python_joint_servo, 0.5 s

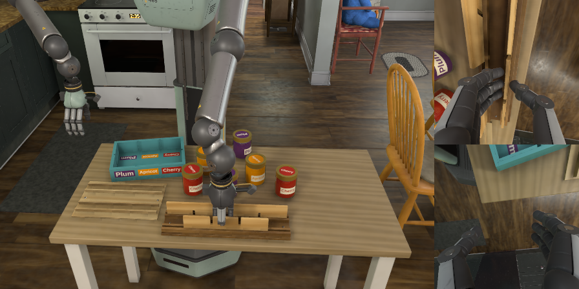R joints 79 55 -113 116 -63 -20 133, 397 -268 937, 1 0 -100, 97 25 1, 91, tips 0 -55 145, 23 54 146, 0 53 147, -23 54 147. L joints 72 17 -135 22 -54 39 -51, 621 383 868, -11 -3 -99, 95 29 -11, 9, tips 0 14 145, 23 -14 146, 0 -13 147, -23 -13 146. Torso joints 913. Base. Camera 1441 691 1703, -78 -31 -55, -36 93 -2
right.servo_j([1.380, 0.952, -1.965, 2.026, -1.102, -0.342, 2.329])
right.gripper.move(0.091)
right.move_thumb(0.000, -0.055, 0.145)
right.move_index(0.023, 0.054, 0.146)
right.move_middle(0.000, 0.053, 0.147)
right.move_ring(-0.023, 0.054, 0.147)
left.servo_j([1.255, 0.300, -2.351, 0.381, -0.946, 0.676, -0.892])
left.gripper.move(0.009)
left.move_thumb(0.000, 0.014, 0.145)
left.move_index(0.023, -0.014, 0.146)
left.move_middle(0.000, -0.013, 0.147)
left.move_ring(-0.023, -0.013, 0.146)
torso.move(0.913)
base.move(0.000, 0.000, 0.000)

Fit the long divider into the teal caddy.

right.gripper.move(0.092)
left.servo_j([1.252, 0.296, -2.357, 0.375, -0.940, 0.681, -0.886])
left.gripper.move(0.003)
left.move_thumb(0.000, 0.012, 0.145)
left.move_index(0.023, -0.006, 0.146)
left.move_middle(0.000, -0.009, 0.147)
left.move_ring(-0.023, -0.010, 0.146)
